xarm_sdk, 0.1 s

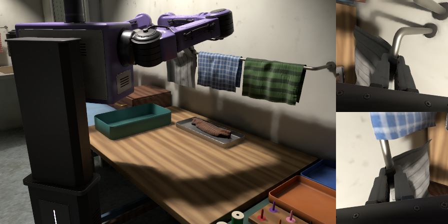R 611 -264 358, 58 -40 -71, -58 40 -71, 15. L 726 -99 358, 58 -41 -71, 58 -41 71, 15. Base. Camera -803 -587 536, 90 29 -32, 30 -95 -1
right.set_servo_cartesian([610.7, -263.7, 358.0, -134.9, 0.1, -124.9])
right.set_gripper_position(135)
left.set_servo_cartesian([725.6, -99.5, 357.7, 135.1, 0.0, 54.8])
left.set_gripper_position(138)
base.move(0.0, 0.0, 0.0)

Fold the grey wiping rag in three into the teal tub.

right.set_servo_cartesian([608.8, -261.7, 356.8, -135.1, 0.0, -124.9])
right.set_gripper_position(123)
left.set_servo_cartesian([723.7, -97.4, 356.5, 135.3, 0.0, 54.8])
left.set_gripper_position(115)
